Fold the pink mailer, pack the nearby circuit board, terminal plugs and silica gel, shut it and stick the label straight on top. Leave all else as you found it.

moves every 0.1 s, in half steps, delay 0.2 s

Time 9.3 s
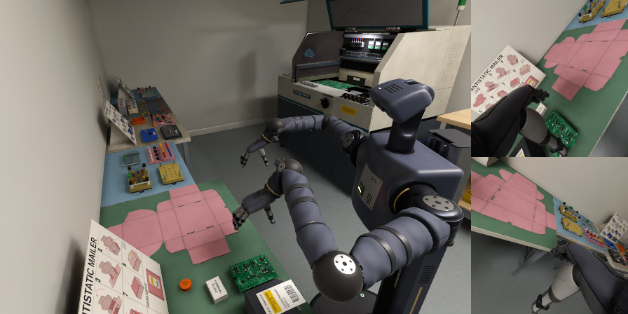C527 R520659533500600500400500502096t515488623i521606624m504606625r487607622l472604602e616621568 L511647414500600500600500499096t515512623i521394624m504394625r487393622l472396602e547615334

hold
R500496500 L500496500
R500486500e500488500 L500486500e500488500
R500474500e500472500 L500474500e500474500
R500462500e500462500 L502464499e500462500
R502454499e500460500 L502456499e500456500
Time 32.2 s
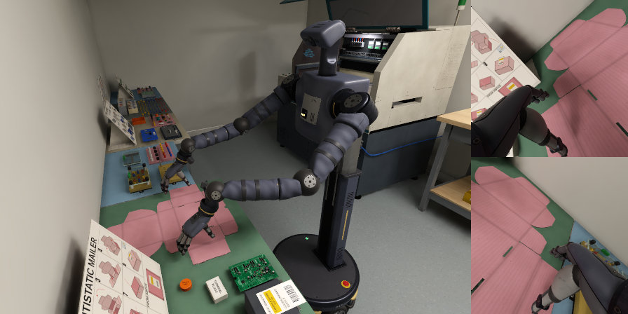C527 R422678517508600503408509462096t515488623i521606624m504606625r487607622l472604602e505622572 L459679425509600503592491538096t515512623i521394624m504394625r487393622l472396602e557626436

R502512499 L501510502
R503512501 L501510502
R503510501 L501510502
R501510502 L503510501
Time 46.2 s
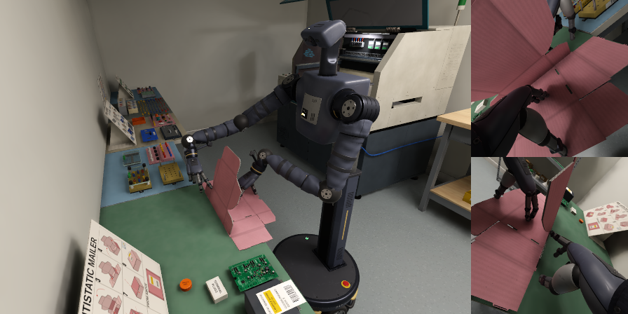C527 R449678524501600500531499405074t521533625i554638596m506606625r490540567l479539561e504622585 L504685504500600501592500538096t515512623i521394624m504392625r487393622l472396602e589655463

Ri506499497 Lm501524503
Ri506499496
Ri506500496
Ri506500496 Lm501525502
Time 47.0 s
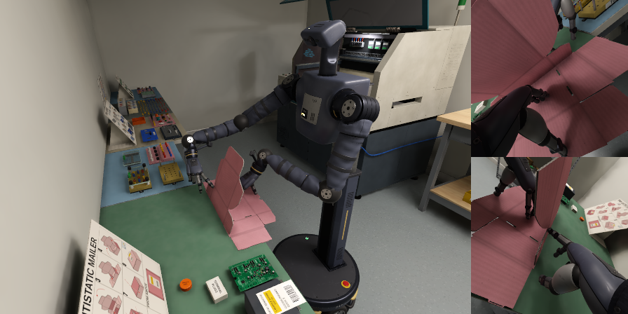C527 R449679524500600500530500405074t521533625i563636592m506606625r490540567l479539561e504622585 L504685504500600501593500538096t515512623i521394624m504395625r487393622l472396602e589655463

R499500503i502501497 Lm502521503
R497500509
R493498519
R491498524500498500500 Lm501520503
R488502527502498499500
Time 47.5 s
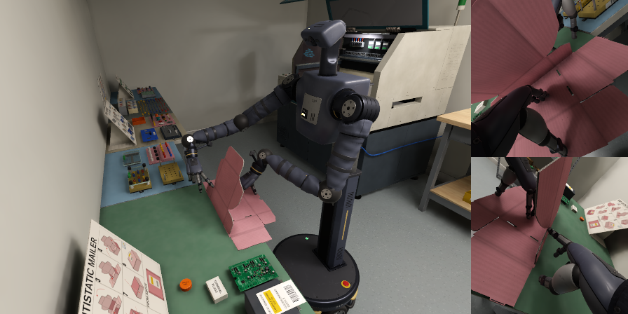C527 R449678526500600500530500405074t521533625i564637591m506606625r490540567l479539561e504622587 L504685503500600501592500538096t515512623i521394624m505395625r487393622l472396602e589655463

R487506525504500501500i502501498
R488510521504502501500
R490510514503502501500i501500498 Lm501520503
R492506507503500501500i501500499 Lm501519503
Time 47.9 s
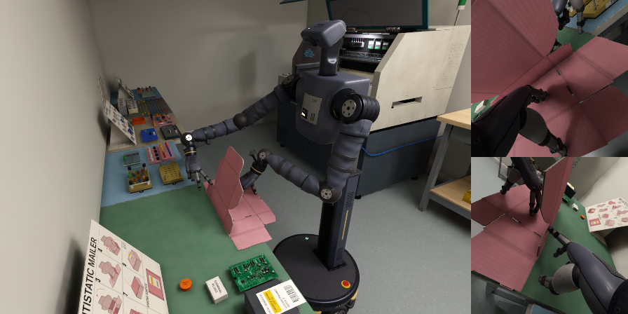C527 R446679531500600502530502405075t521533625i564639588m506606625r490540567l479539561e504621588 L504685504500600501592500538096t515512623i521394624m504395625r487393622l472396602e589655463

Ri501500498
Lm501519504
Ri501500498
hold
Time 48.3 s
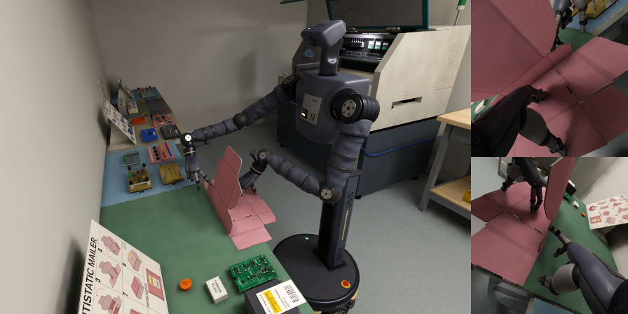C527 R446679532500600503530503405075t521533625i564640586m506606625r490540567l479539561e504621588 L504685504500600501592500538096t515512623i521394624m504395625r487393622l472396602e589655463

Ri501500498 Lm501518503
Ri501500497
R496504499500500500500
Lm501518502
Ri501500498
Ri501500498 Lm501517502
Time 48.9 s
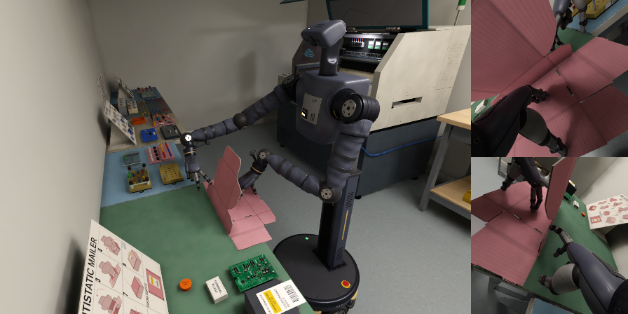C527 R445680532500600504529504404075t521533625i564640583m506606625r490540567l479539561e504621587 L504685504500600501592500538096t515512623i521394624m504394626r487393622l472396602e589655463

Ri501500497
hold
R500502500
R503498501i501500498 Lm501516502
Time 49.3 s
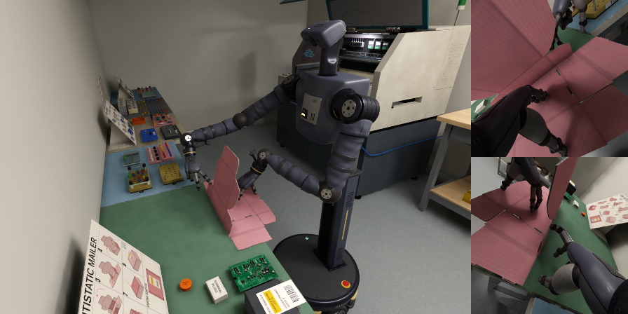C527 R445680532500600504529504404075t521533625i564640581m506606625r490540567l479539561e504621587 L504685504500600501592500538096t515512623i521394624m504395625r487393622l472396602e589655463

R504494501i500500498
R506490500498502501500i500500498
R506488500497504499500i500500498e504500524 Lm501516503
R501492502e499496515
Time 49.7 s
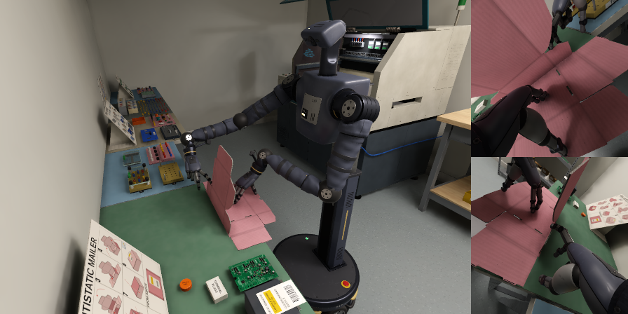C527 R446678532499600503529503404075t521533625i565640579m506606625r490540567l479539561e504622590 L504685504500600501592499538096t515512623i521394624m504394625r487393622l472396602e589655463

R494496502500502500500e499498503
R492502501
R491506499502500499500 Lm501516503
hold
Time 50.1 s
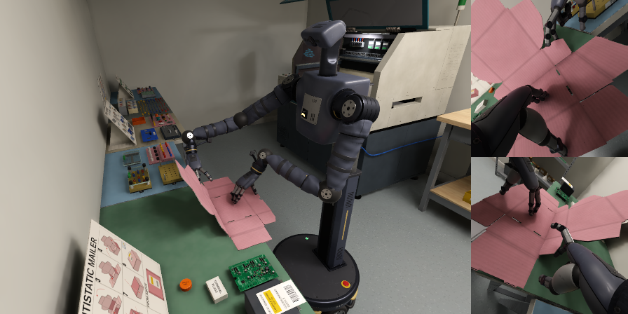C527 R447676533500600503527503404075t521533625i565640577m506606625r490540567l479539561e504621591 L504685504500600501592499538096t515512623i521394624m504394625r487393622l472396602e589655463

hold
hold
R494502508
R490502520 Lm501516504
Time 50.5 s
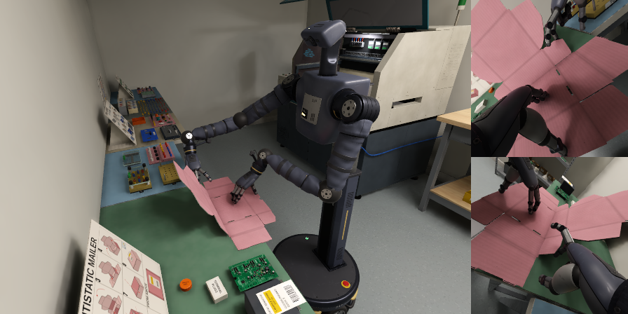C527 R446677532500600503527503404075t521533625i565640577m506606625r490540567l479539561e504621590 L504685504500600501593499538096t515512623i521394624m504394625r487393622l472396602e589655463

R483502531
R479504538
R474510538 Lm501516503
R470518531
